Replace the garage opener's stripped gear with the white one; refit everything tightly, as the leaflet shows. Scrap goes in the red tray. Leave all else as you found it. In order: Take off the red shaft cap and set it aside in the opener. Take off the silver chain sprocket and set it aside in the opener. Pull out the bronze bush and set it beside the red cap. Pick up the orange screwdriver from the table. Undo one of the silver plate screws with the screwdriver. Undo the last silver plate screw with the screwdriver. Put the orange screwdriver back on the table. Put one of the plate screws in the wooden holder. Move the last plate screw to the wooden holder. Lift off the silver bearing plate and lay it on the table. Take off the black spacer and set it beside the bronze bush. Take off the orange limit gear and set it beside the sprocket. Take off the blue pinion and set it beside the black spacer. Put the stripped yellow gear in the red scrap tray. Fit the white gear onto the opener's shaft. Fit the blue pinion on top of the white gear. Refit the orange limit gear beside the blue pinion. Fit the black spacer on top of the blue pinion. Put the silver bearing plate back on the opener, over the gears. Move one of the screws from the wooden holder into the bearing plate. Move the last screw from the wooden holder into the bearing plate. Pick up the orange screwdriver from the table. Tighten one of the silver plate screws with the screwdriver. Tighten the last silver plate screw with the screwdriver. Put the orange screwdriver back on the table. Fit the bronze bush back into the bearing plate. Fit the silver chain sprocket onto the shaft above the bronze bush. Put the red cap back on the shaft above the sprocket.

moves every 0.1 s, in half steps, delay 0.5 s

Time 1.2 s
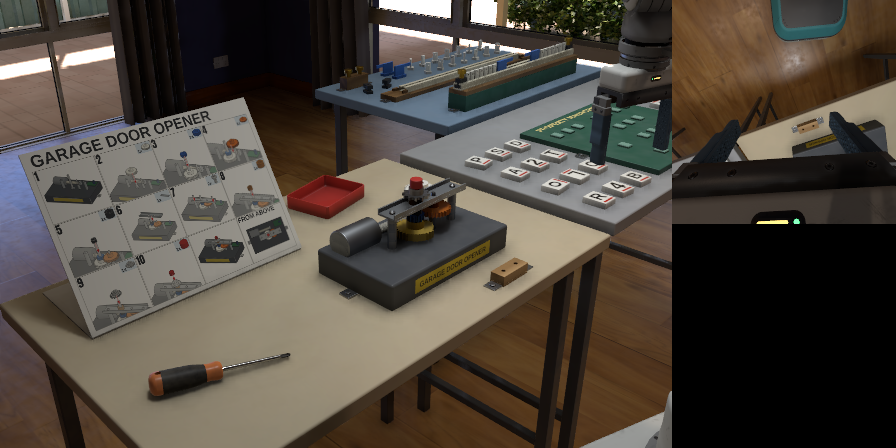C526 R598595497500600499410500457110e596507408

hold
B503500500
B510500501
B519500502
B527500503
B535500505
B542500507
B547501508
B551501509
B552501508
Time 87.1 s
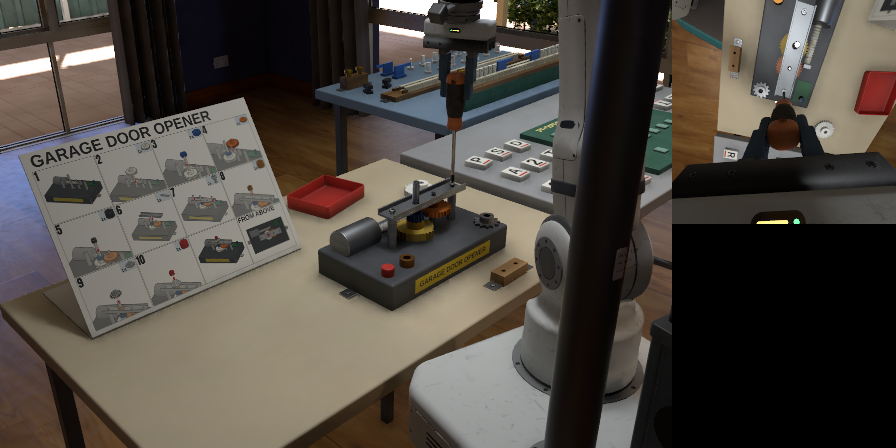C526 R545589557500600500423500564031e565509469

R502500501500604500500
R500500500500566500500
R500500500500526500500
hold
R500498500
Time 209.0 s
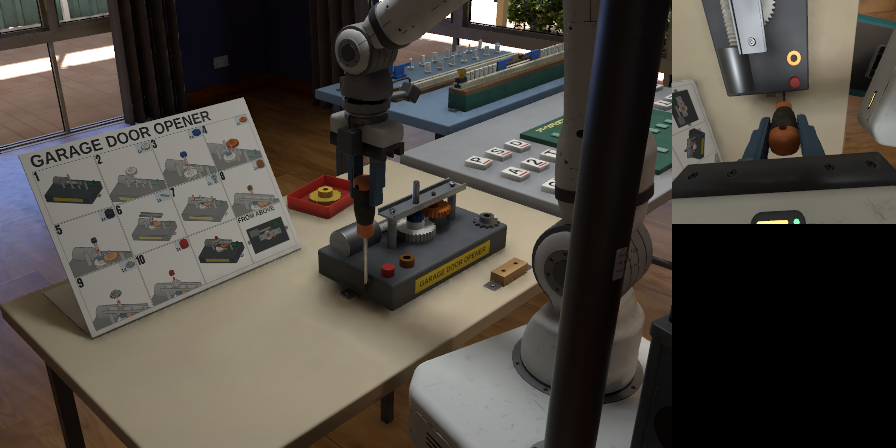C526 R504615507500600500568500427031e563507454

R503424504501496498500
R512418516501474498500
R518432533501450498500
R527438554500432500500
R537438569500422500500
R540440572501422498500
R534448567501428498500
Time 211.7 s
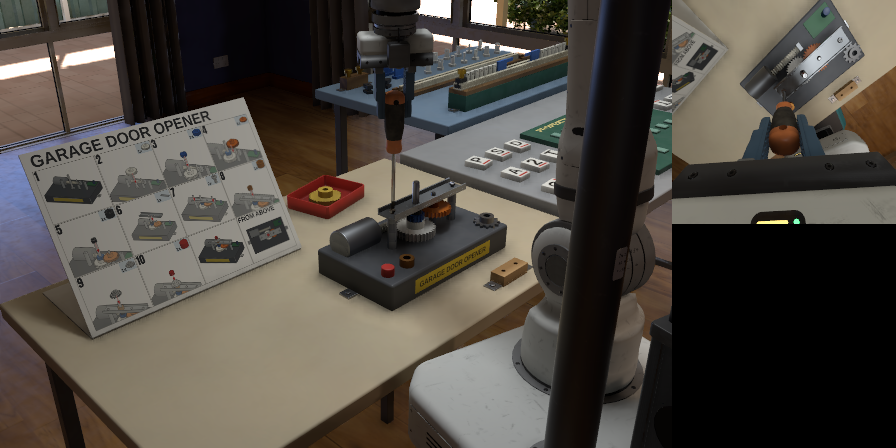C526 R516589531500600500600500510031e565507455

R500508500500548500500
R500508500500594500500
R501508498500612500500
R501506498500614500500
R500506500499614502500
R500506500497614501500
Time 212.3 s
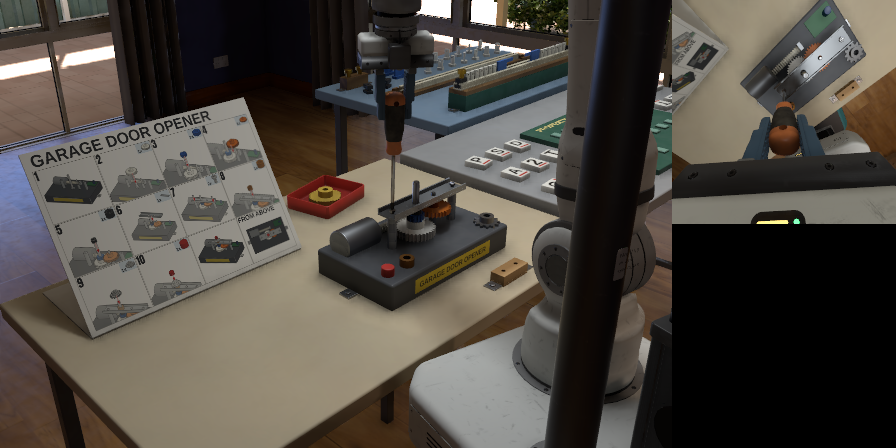C526 R516589531500600500600500497031e565507455

R500506500497614501500
R500506500500614500500
R501506498500614500500
R500506500500614500500
R500506500500616500500
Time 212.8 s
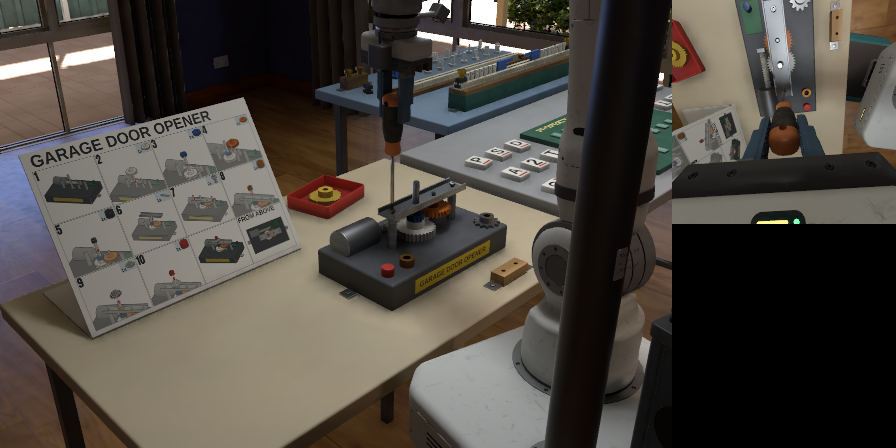C526 R516590530500600500548500412031e565507455

R500506500500616500500
R500506500500614500500
R500506500500614500500
R499506502498614499500
R499506502498614499500
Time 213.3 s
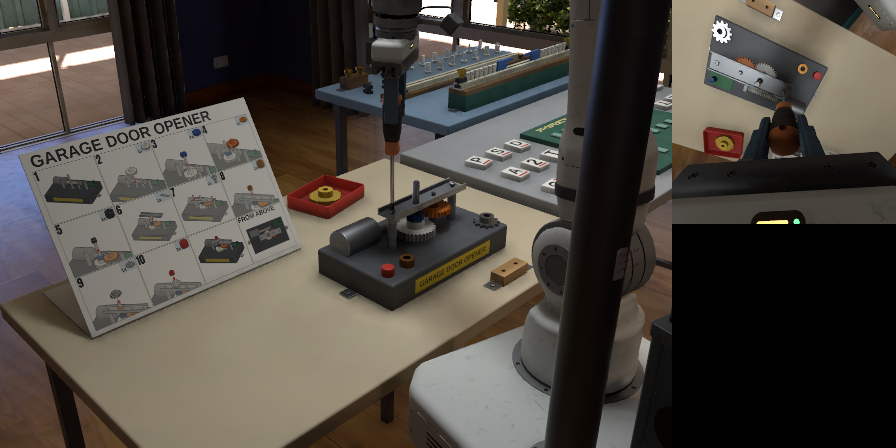C526 R516590530500600500448500415031e566507454

R500506500500614500500
R500506500500614500500
R500506500500616500500
R499506502498616499500
R499506502500614500500
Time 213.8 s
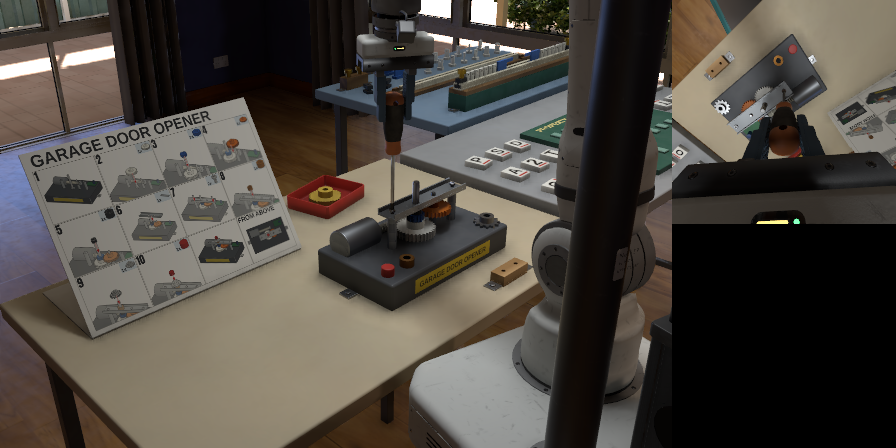C526 R516590530500600500400500502031e565507455

R502506501500606500500
R502506501500568500500
R500506500500526500500
R500506500
hold
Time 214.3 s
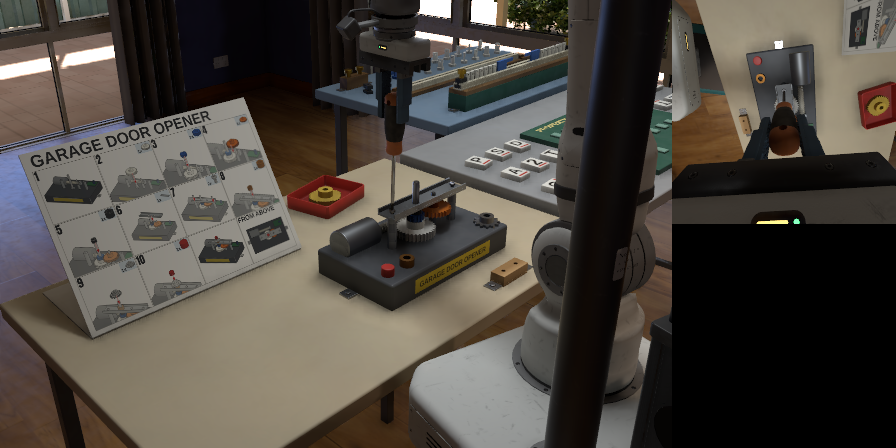C526 R516590530500600500452500588031e565507455

R500506500500502500500
R500500500500516500500
R500494500500520500500
R500492500500474500500
R501494498500420500500
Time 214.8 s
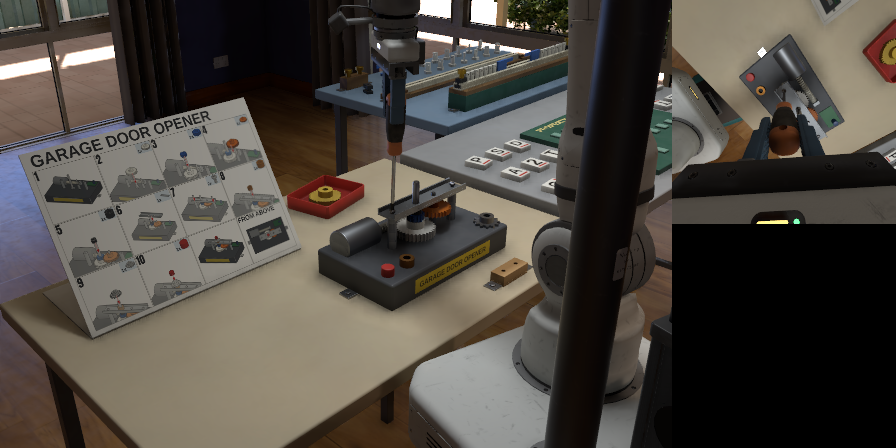C526 R516590530500600500480500598031e565507455

R501498498501392498500
R501500498501388498500
R500500500500388500500
R502500501500388500500
R502500501501386498500
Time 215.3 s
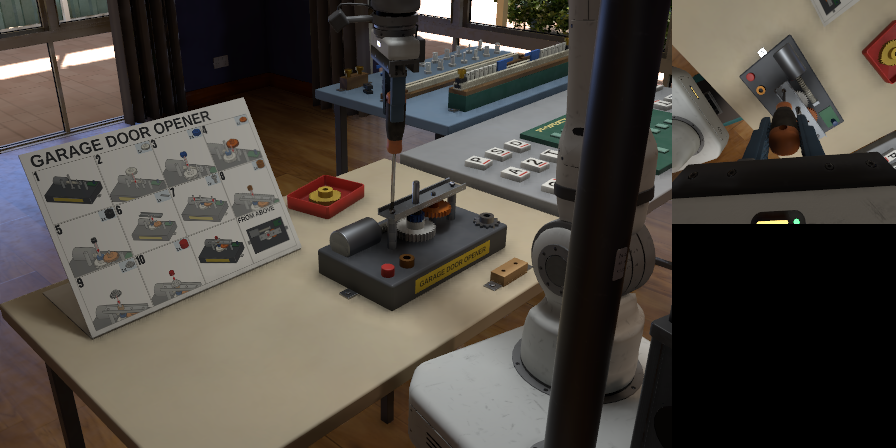C526 R516589530500600500462500592031e566507454

R501500498501386498500
R501498498500386500500
R502498501500388500500
R502500501503388499500
R500500500503386499500
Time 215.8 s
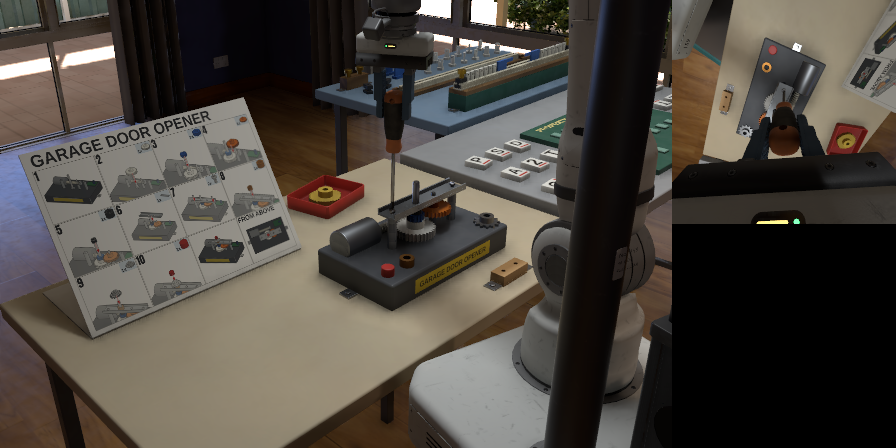C526 R516589530500600500401500514031e566507454

R500500500501386498500
R502500501500386500500
R502500501500386500500
R500498500501388498500
R499498502503388499500
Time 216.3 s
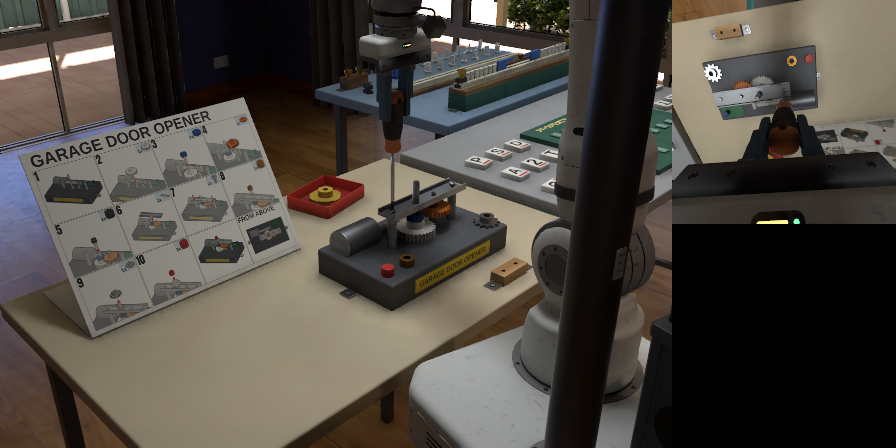C526 R516589530500600500438500421031e566507454

R499500502500386500500
R500500500500386500500
R500500500503386499500
R500498500503388499500
R500498500500392500500
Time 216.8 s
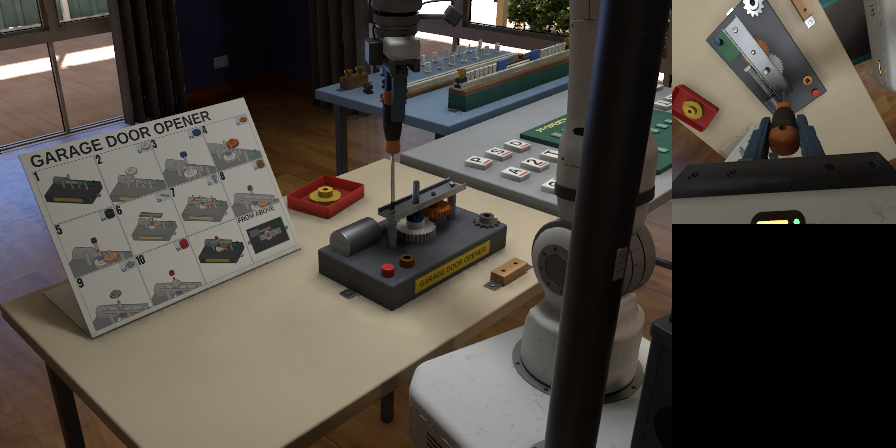C526 R516589530500600500537500407031e566507454

R499508502500418500500
R499514502500456500500
R500510500500522500500
R500508500500580500500
R500508500500608500500
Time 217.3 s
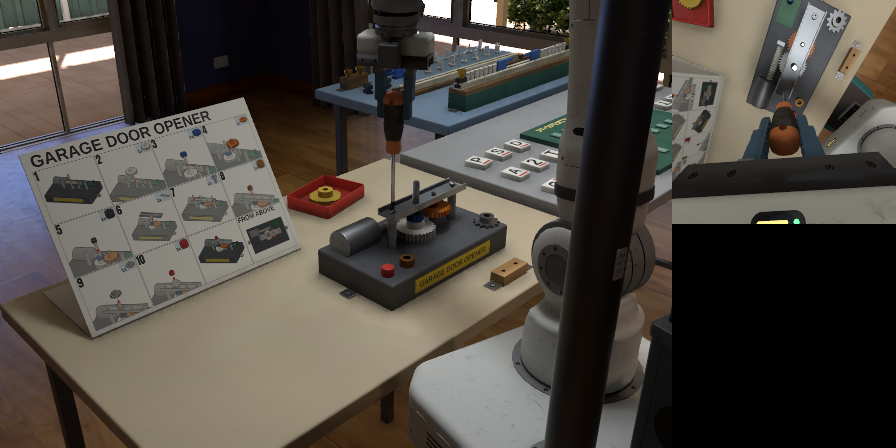C526 R516589530500600500599500485031e566507455

R500508500499614502500
R500508500499616502500
R500508500499616502500
R500508500499616502500
R500508500499616502500
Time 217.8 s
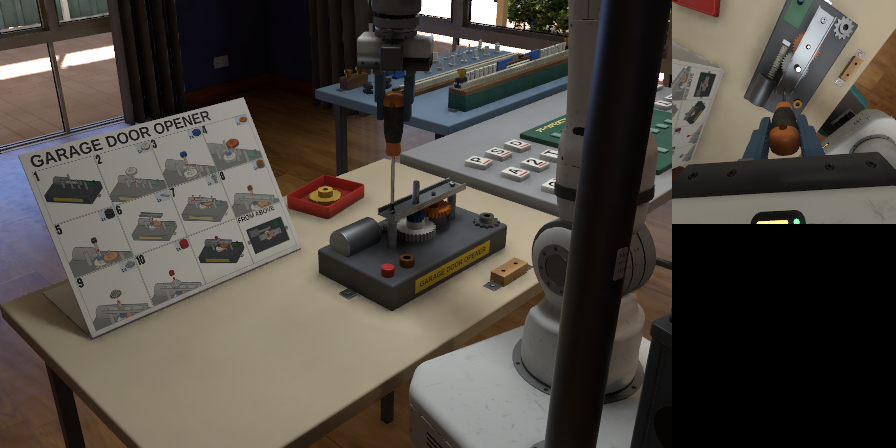C526 R516590530500600500591500458031e565507455

R500508500497616501500
R498508499498616499500
R498508499500616500500
R500508500500616500500
R499508502499616502500
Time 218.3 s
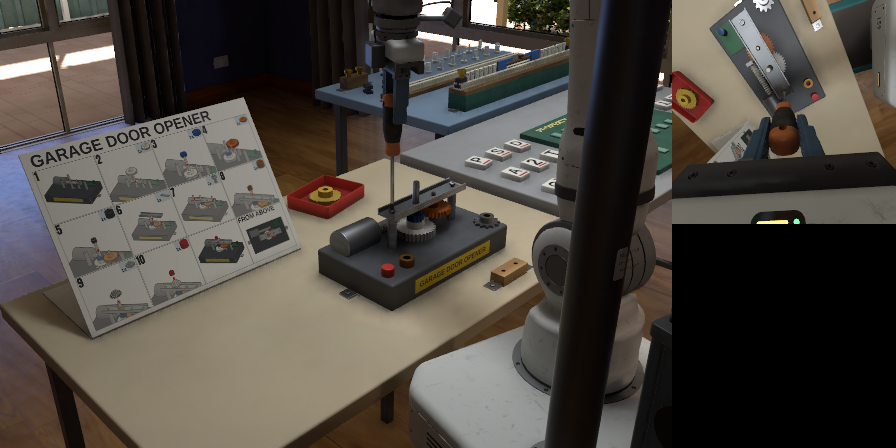C526 R517590530500600500509500400031e566507454

R499508502497616501500
R499508502498616499500
R500508500500616500500
R500508500500616500500
R499508502500616500500
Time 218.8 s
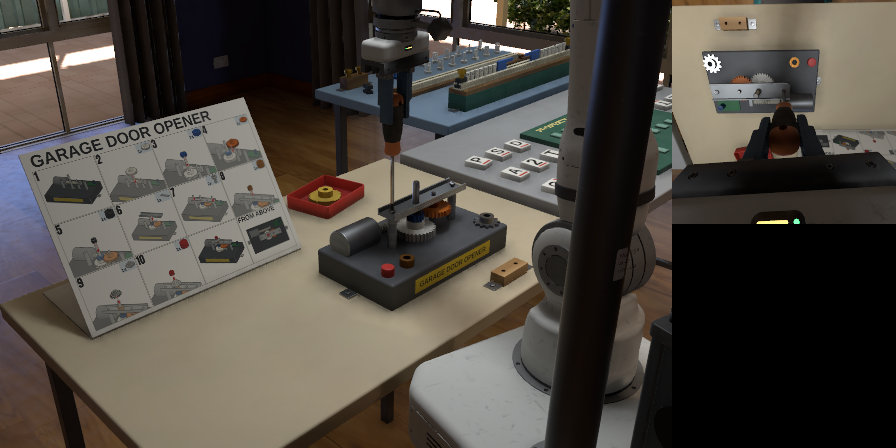C526 R516590530500600500418500443031e566507454

R499508502498616499500
R499508502498616499500
R499508502500616500500
R500508500500612500500
R502500501500586500500
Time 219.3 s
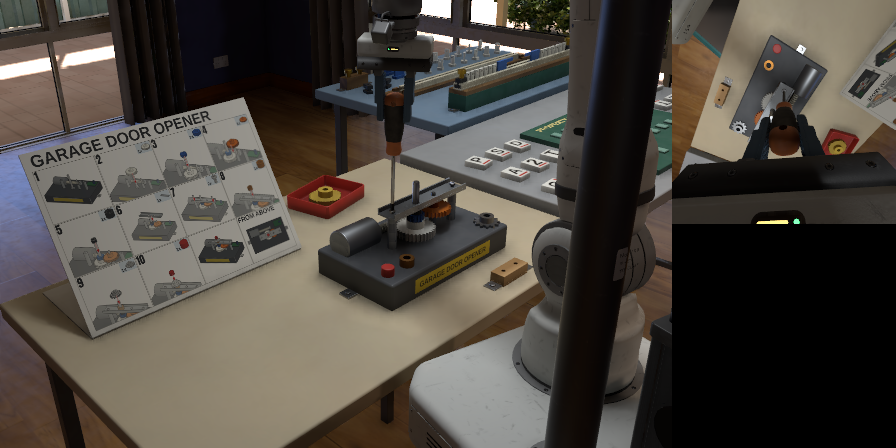C526 R516590530500600500409500542031e566507455

R502494501500546500500
R500492500500480500500
R500494500501422498500
R500498500501394498500
R501500498501388498500
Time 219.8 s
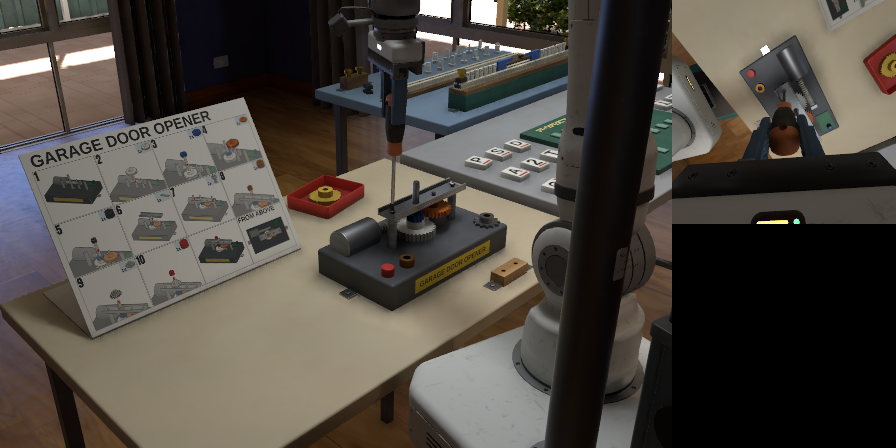C526 R516590530500600500483500598031e565507455

R501500498500386500500
R501500498500386500500
R502500501501388498500
R502500501501388498500
R500498500500386500500
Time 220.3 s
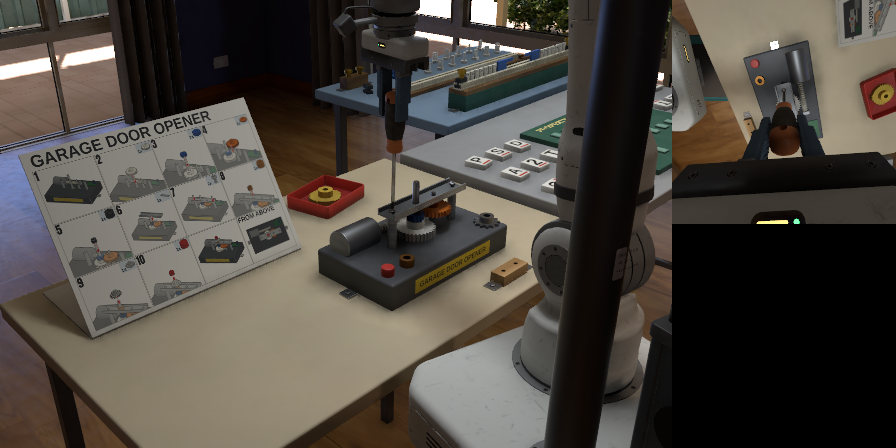C526 R516589530500600500428500570031e566507454

R500498500500386500500
R503500499501386498500
R503500499501386498500
R500500500500388500500
R499498502502388501500
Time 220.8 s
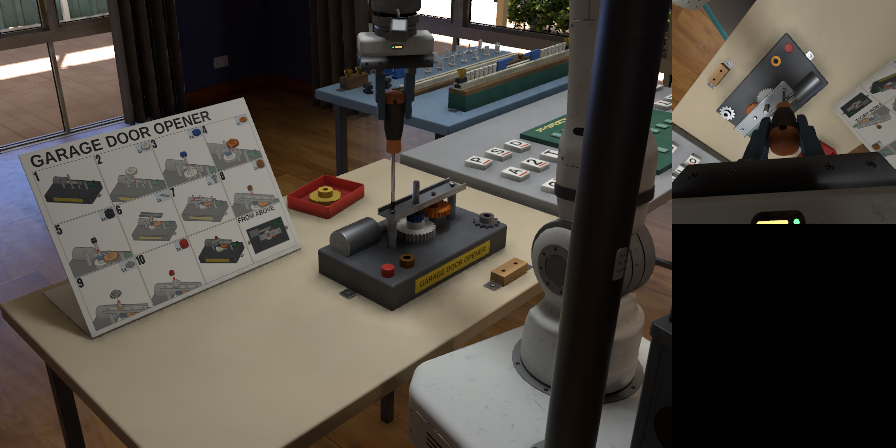C526 R516589530500600500404500472031e566507454

R501498503503386499500
R502500501503386499500
R500500500501386498500
R500500500500388500500
R499500502500388500500
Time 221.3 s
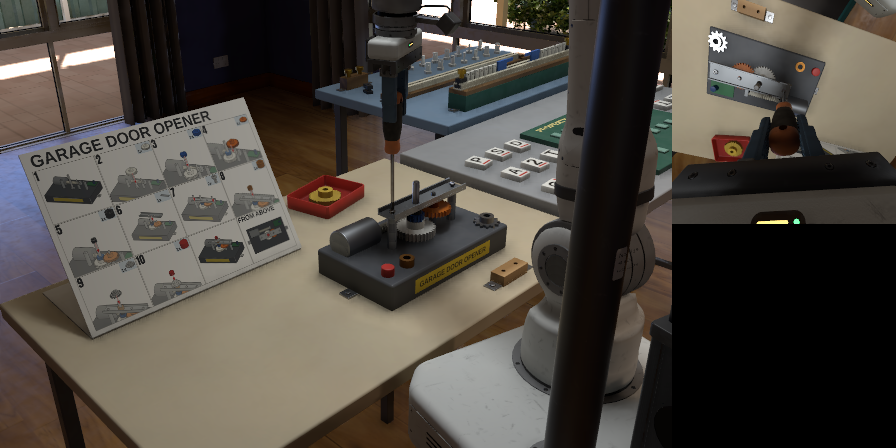C526 R516589530500600500476500403031e566507454

R499500502501386498500
R498498499503386499500
R498498499502394501500
R500498500500434500500
R500500500500476500500
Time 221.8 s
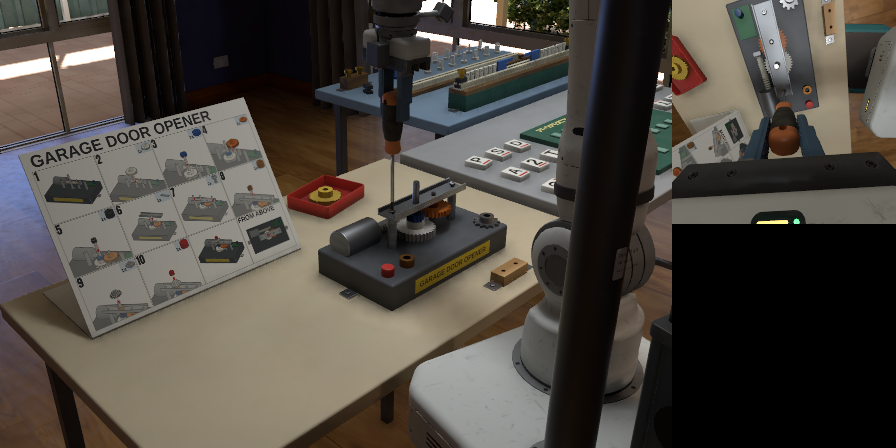C526 R516589531500600500572500430031e566507455

R500500500500496500500
hold
R500500500500498500500
R500508500500484500500
R500512500500480500500
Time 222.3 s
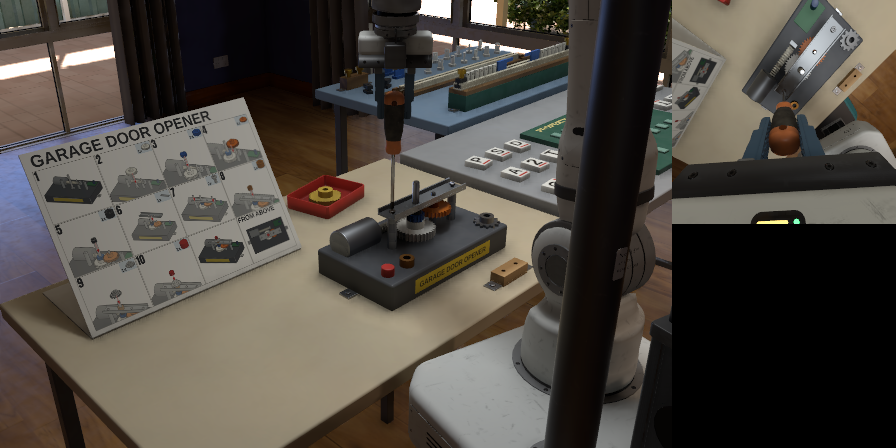C526 R516589531500600500600500495031e566507455

R500510500500526500500
R500510500497580501500
R500508500497608501500
R500508500497614501500
R500508500499616502500
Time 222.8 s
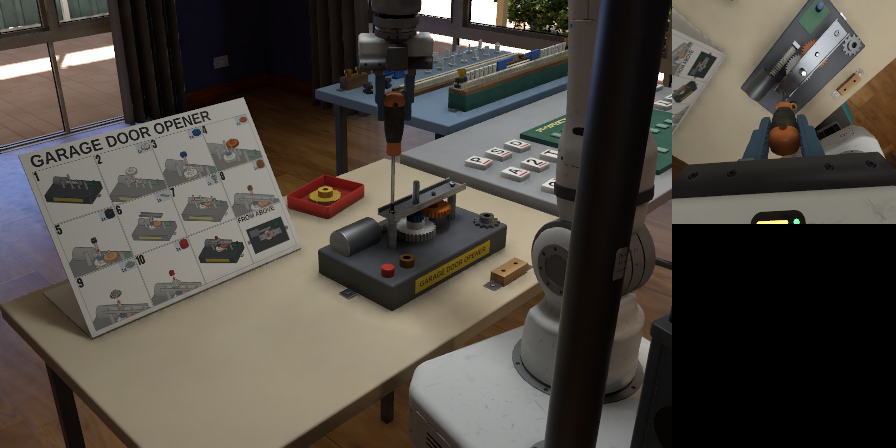C526 R516590530500600500600500504031e565507455

R501508498499616502500
R500508500499614502500
R498508499498614499500
R497508501498616499500
R500508500499616502500
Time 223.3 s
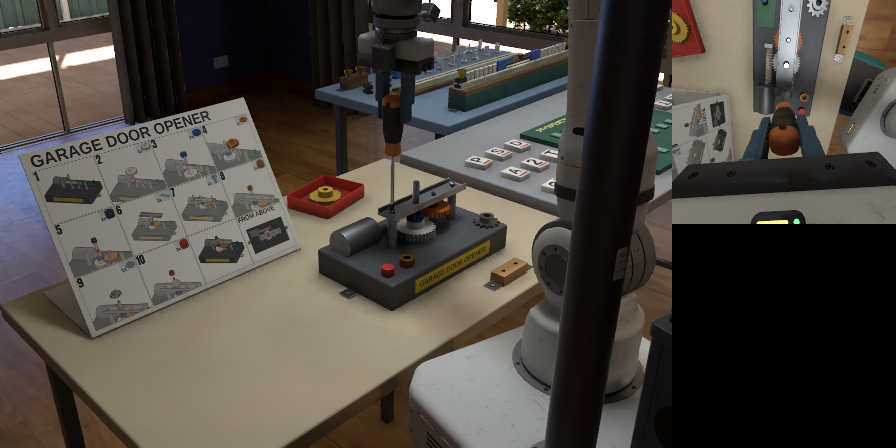C526 R516590530500600500565500424031e565507455

R500508500499616502500
R500508500499614502500
R497508501498614499500
R497508501498616499500
R499508502498616499500
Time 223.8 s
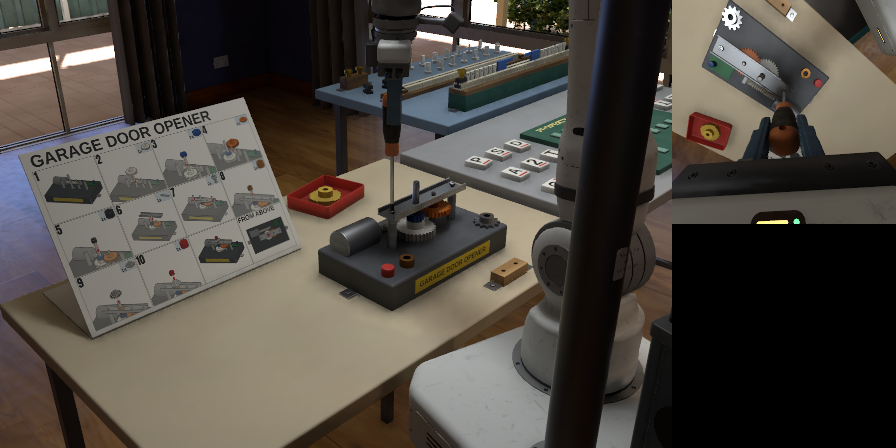C526 R516590530500600500467500406031e566507455

R500508500499616502500
R500508500500614500500
R499508502500614500500
R499508502498616499500
R499508502497616501500
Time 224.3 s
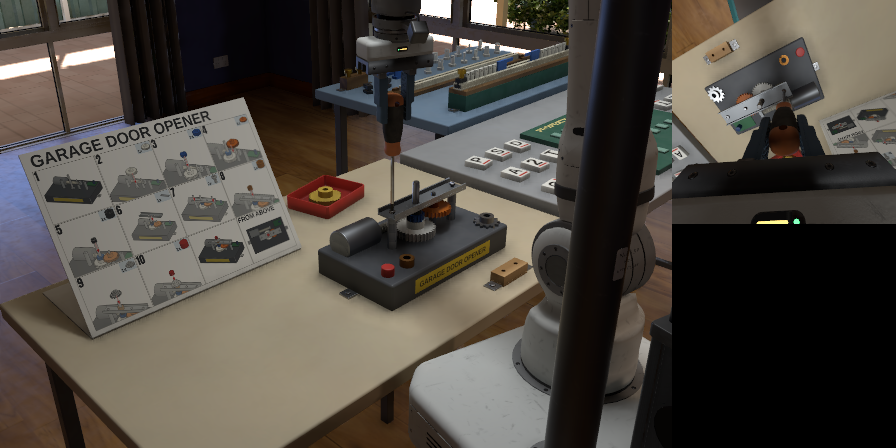C526 R516590530500600500402500481031e565507455

R500508500500616500500
R500508500500610500500
R502500501498584499500
R501494503498546499500
R500492500500480500500
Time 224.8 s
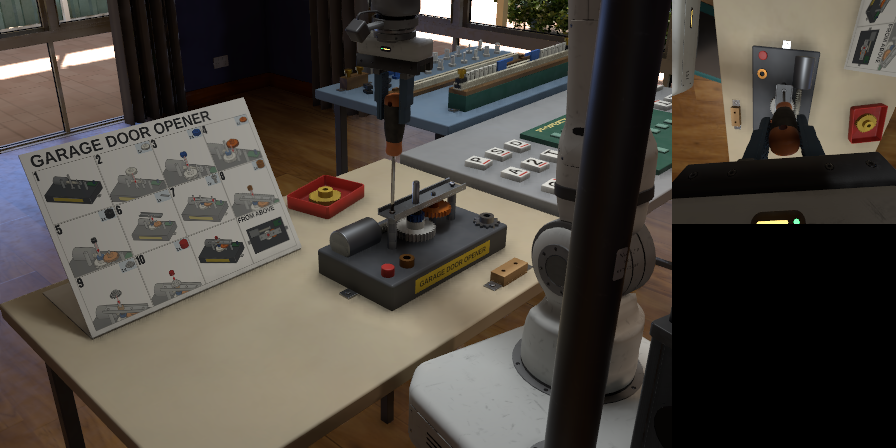C526 R516590530500600500435500576031e565507455

R501494498501420498500
R501498498501392498500
R500500500500388500500
R501500498500388500500
R501500498500388500500
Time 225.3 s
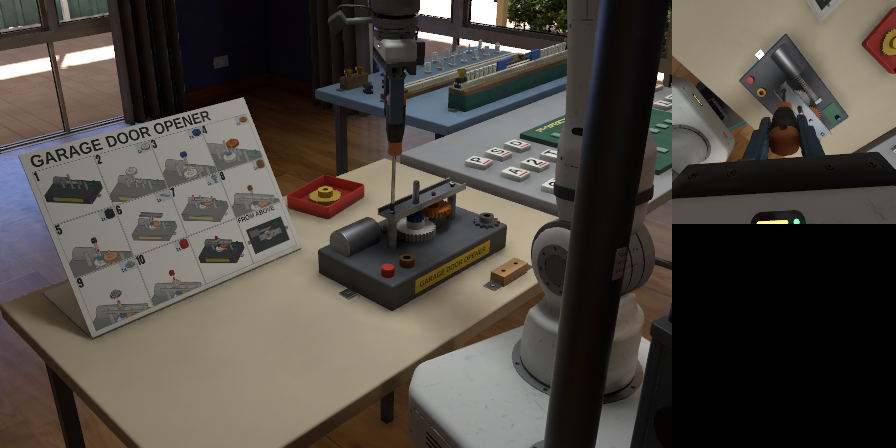C526 R516589530500600500480500598031e565507455

R500500500501386498500
R502498501501386498500
R502498501500388500500
R503500499500388500500
R500500500502386501500
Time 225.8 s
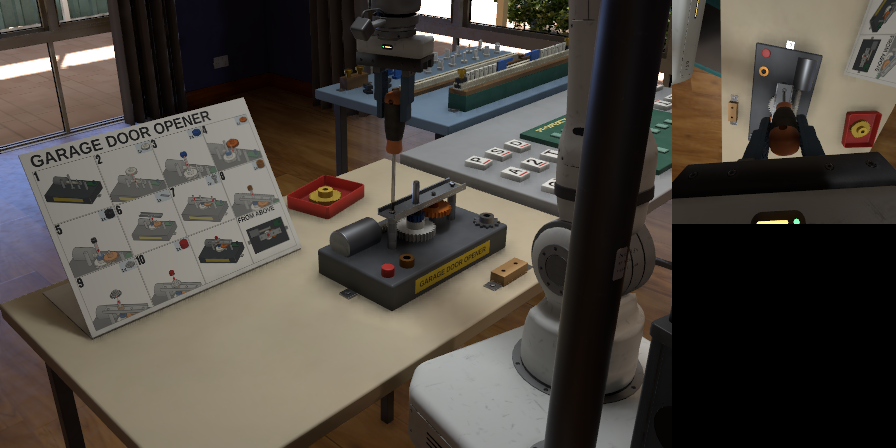C526 R516589530500600500406500534031e566507455

R500500500503386499500
R502498501501386498500
R502500501501386498500
R500500500500388500500
R500500500500388500500
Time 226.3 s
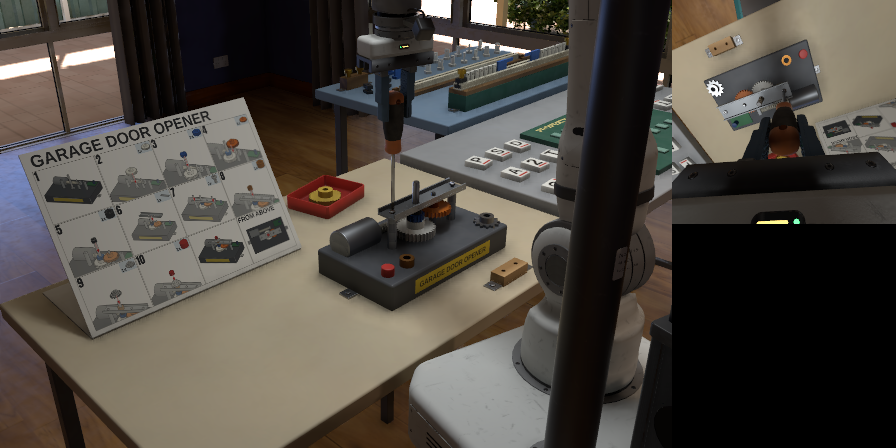C526 R516589530500600500423500436031e566507454

R499498502502386501500
R499498502503386499500
R500498500501386498500
R500500500501388498500
R499500502500388500500
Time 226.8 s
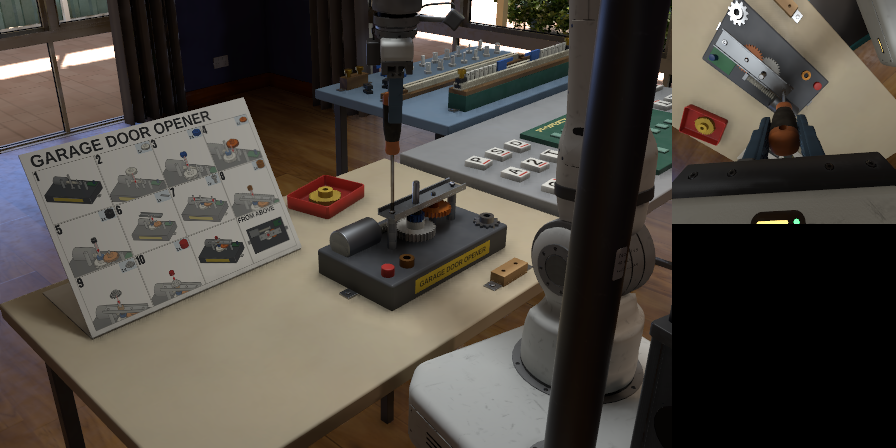C526 R516589530500600500517500401031e566507455

R500500500500392500500
R500506500500416500500
R500514500502456501500
R500510500500522500500
R500508500500580500500
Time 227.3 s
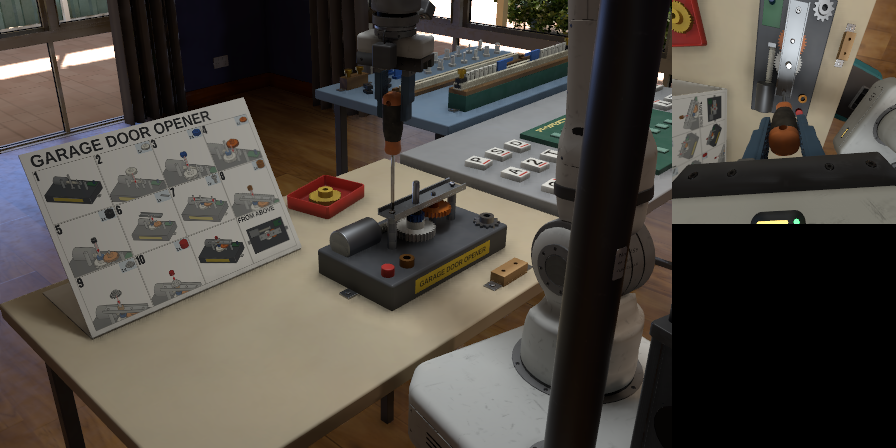C526 R516589531500600500594500465031e565507455

R500508500497608501500
R500508500499614502500
R500508500499616502500
R500508500498616499500
R500508500497616501500
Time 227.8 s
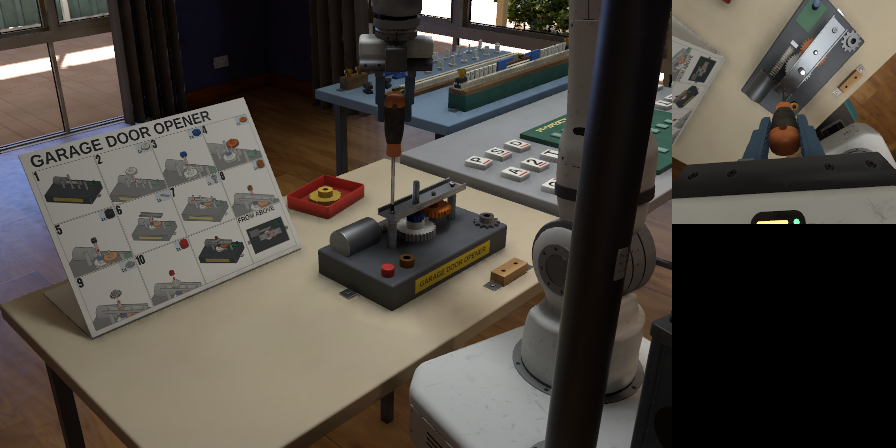C526 R516590531500600500597500477031e565507455

R500508500499616502500
R500508500500616500500
R498508499498616499500
R500508500498616499500
R500508500500616500500
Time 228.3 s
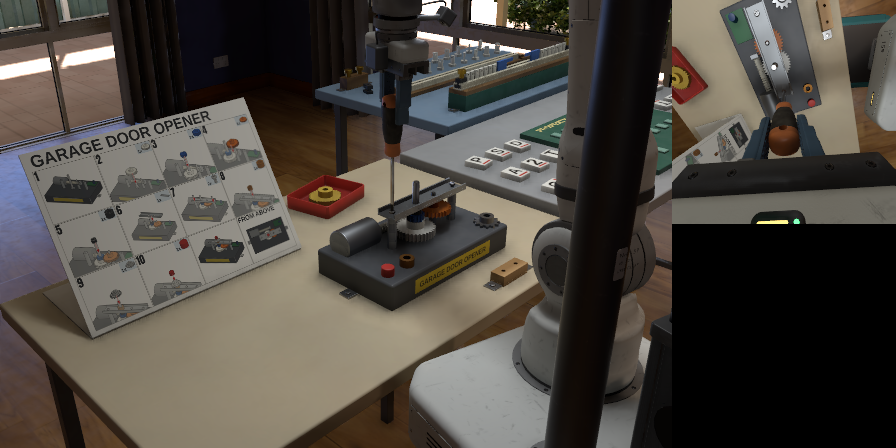C526 R516590530500600500529500404031e565507455

R500508500500616500500
R499508502498616499500
R499508502498616499500
R500508500500616500500
R500508500500616500500
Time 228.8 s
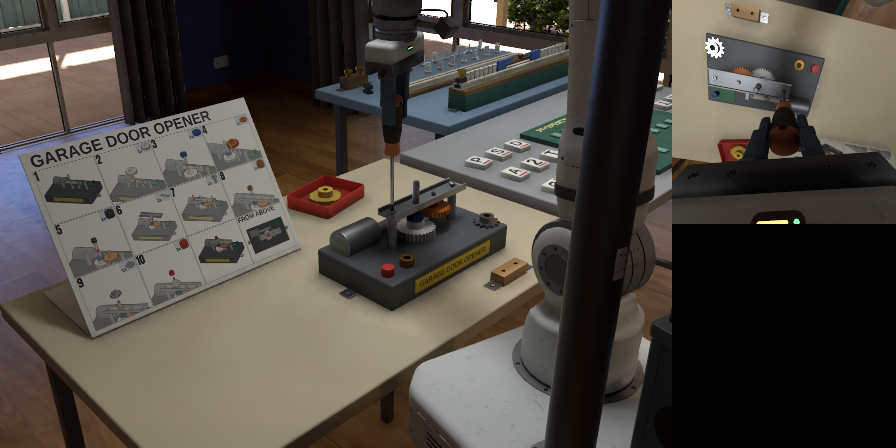C526 R516590530500600500432500427031e566507454

R499508502500616500500
R499508502498616499500
R499508502498616499500
R499508502500616500500
R502508501500608500500
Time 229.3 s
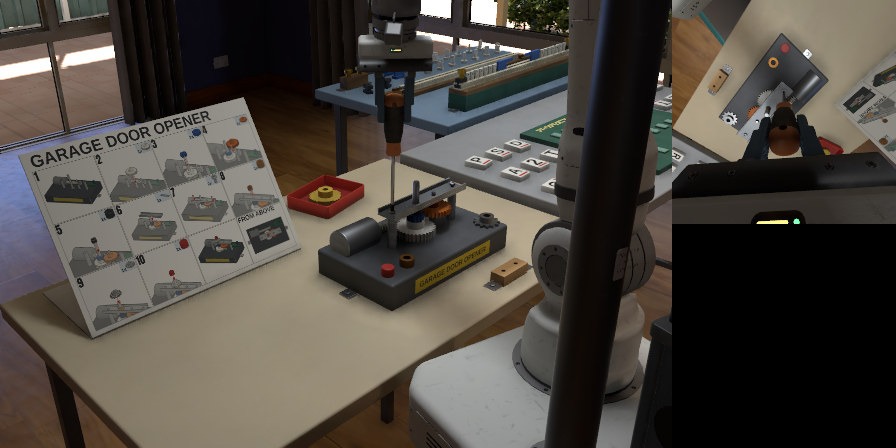C526 R516590530500600500403500523031e566507455

R502508501500570500500
hold
R499508502498506499500
hold
R500508500
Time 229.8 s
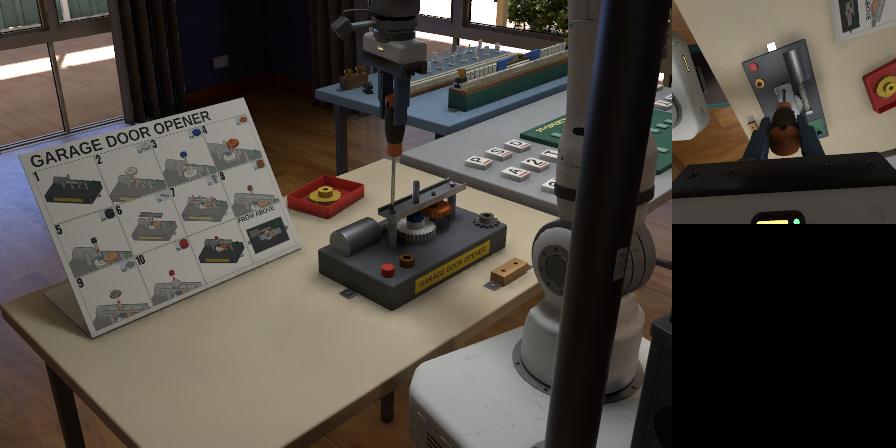C526 R516590530500600500469500595031e565507455

R500506500500504500500
R500500500500518500500
R500494500500522500500
R500492500500476500500
R501494498501420498500
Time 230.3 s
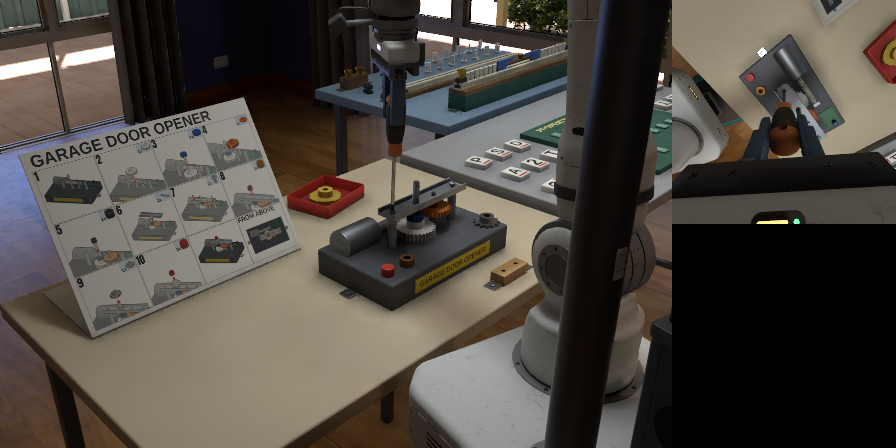C526 R516590530500600500480500598031e565507455

R501498498501392498500
R501498498500388500500
R501498498500388500500
R500500500501386498500
R500500500501386498500
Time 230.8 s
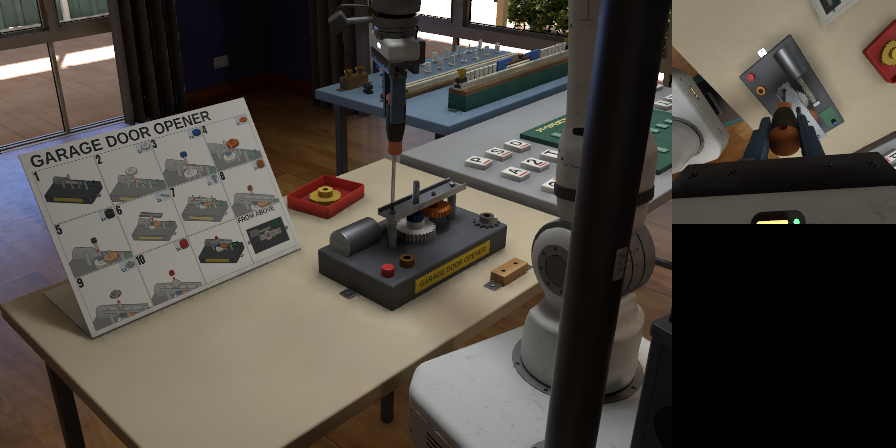C526 R516590530500600500462500593031e565507455

R502500501500386500500
R503500499500388500500
R503500499500388500500
R500498500503386499500
R501498503503386499500
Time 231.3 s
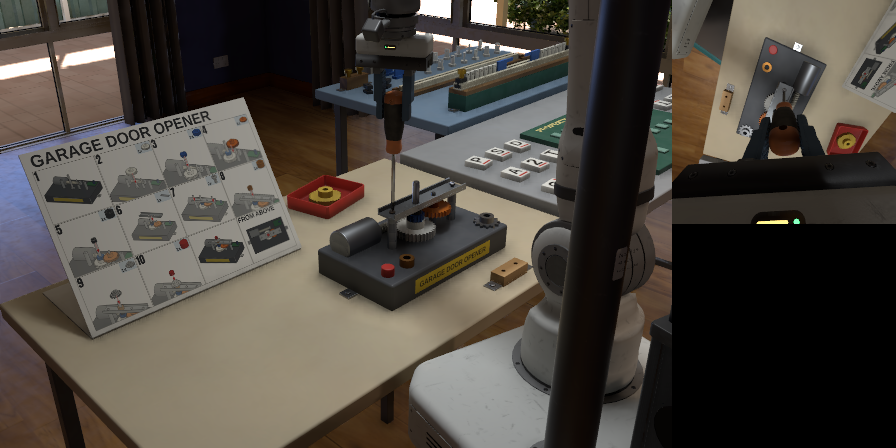C526 R516589530501600500401501514031e565507455

R500500500501386498500
R500500500500386500500
R500500500500388500500
R502498501501388498500
R501500503503386499500
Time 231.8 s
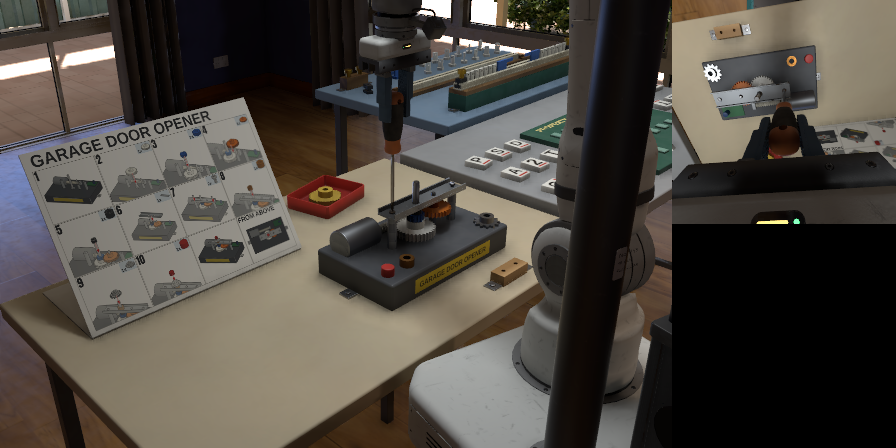C526 R516589530500600500438500421031e566507454

R499500502502386501500
R500500500500386500500
R500498500501386498500
R499500502501388498500
R498500499500392500500
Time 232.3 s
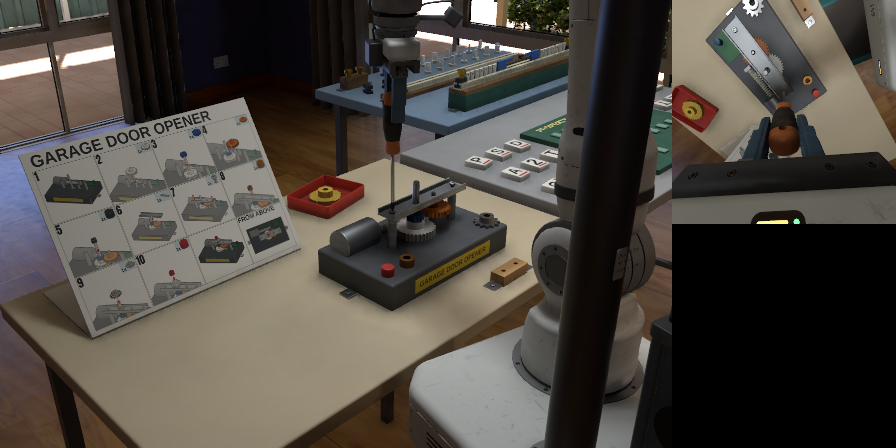C526 R516589530500600500538500407031e566507455

R498506499500418500500
R500512500502456501500
R502510501500522500500
R502508501499580502500
R500508500497608501500
